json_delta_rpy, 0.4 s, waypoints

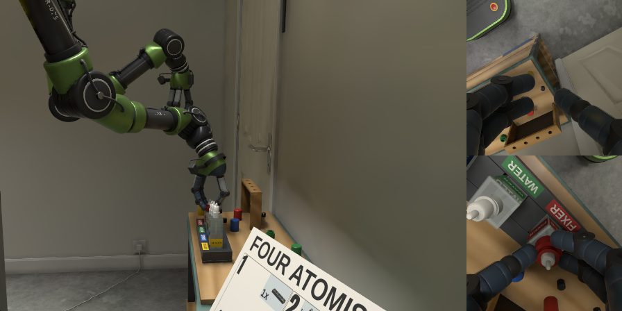R 496 79 915, 0 0 -100, -76 65 0, 13, tips 0 -14 144, 12 14 146, -12 18 146. L 424 341 1141, 0 0 -100, 58 82 0, 17, tips 0 18 145, 12 -17 147, -12 -16 146. Base. Camera 370 -1088 1251, 16 97 -16, 99 -15 3

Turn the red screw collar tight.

{"right": {"position": {"x": 0.0, "y": 0.3, "z": 0.0}, "rotation": {"roll": 0.1, "pitch": -0.4, "yaw": -13.7}, "grip": 0.00, "thumb": {"thumb_x": 0.0, "thumb_y": 20.1, "thumb_z": -9.7}, "index": {"index_x": 0.0, "index_y": -16.1, "index_z": -7.4}, "middle": {"middle_x": 0.0, "middle_y": -20.3, "middle_z": -8.4}}, "left": {"position": {"x": 0.0, "y": 0.4, "z": -0.2}, "rotation": {"roll": -0.2, "pitch": 0.2, "yaw": -0.5}, "thumb": {"thumb_x": 0.0, "thumb_y": -0.6, "thumb_z": -0.1}, "index": {"index_x": 0.0, "index_y": 0.1, "index_z": 0.0}, "middle": {"middle_x": 0.0, "middle_y": -0.1, "middle_z": 0.0}}, "base": {"forward": -0.4, "left": 0.0, "turn_left": 0.0}}
